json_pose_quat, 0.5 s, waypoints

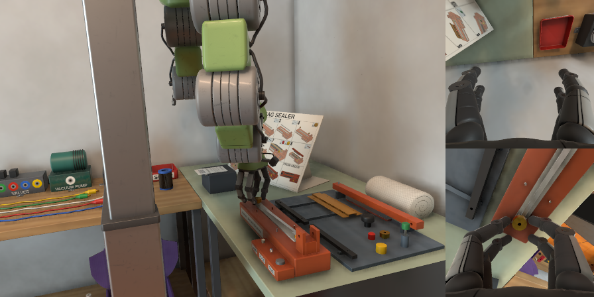R 248 180 72, 0 0 -100, -83 -56 0, 29, tips 19 -22 146, 18 23 147, -18 22 147, -18 -23 146. L 184 770 329, 5 25 -97, -99 12 -2, 126, tips 18 74 147, 18 -74 147, -18 -74 147, -18 74 147. Base. Camera -116 -852 472, 25 94 -22, 96 -27 -6
{"right": {"position": [0.248, 0.180, 0.072], "rotation": [0.002, 0.883, -0.469, 0.000], "gripper": 0.029, "thumb": [0.019, -0.022, 0.146], "index": [0.018, 0.023, 0.147], "middle": [-0.018, 0.022, 0.147], "ring": [-0.018, -0.023, 0.146]}, "left": {"position": [0.184, 0.770, 0.329], "rotation": [0.102, -0.657, 0.743, 0.080], "gripper": 0.126, "thumb": [0.018, 0.074, 0.147], "index": [0.018, -0.074, 0.147], "middle": [-0.018, -0.074, 0.147], "ring": [-0.018, 0.074, 0.147]}, "base": [0.000, 0.000, 0.000]}

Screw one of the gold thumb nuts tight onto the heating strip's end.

{"right": {"position": [0.244, 0.181, 0.071], "rotation": [-0.002, 0.909, -0.416, 0.000], "thumb": [0.019, -0.022, 0.147], "ring": [-0.018, -0.022, 0.146]}}
